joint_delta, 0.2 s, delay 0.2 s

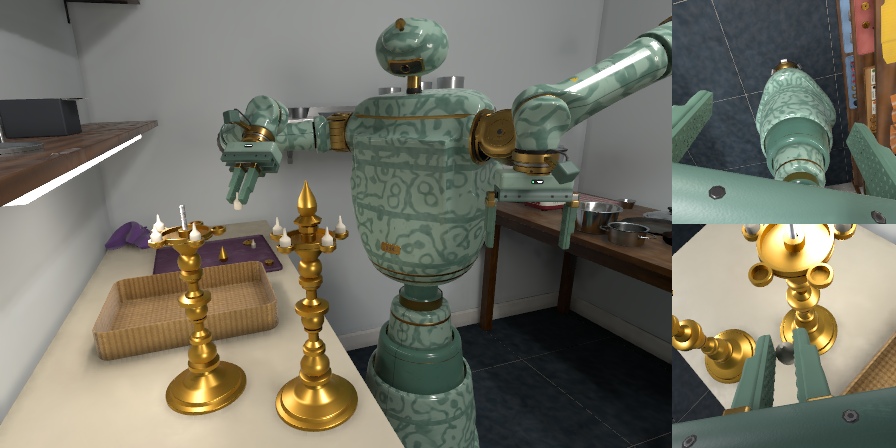R joints 91 41 -73 120 85 -91 -99, 526 -94 349, 64 30 -71, 42 -91 -1, 16. L joints 25 124 -21 144 134 -78 94, 255 363 285, -1 0 -100, 57 -82 0, 110. Torso joints 356. Base. Camera 963 597 523, -69 -67 -28, -69 72 -3

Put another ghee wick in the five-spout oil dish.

R500499500498500500499497 L498499502498501499500500 B549587441
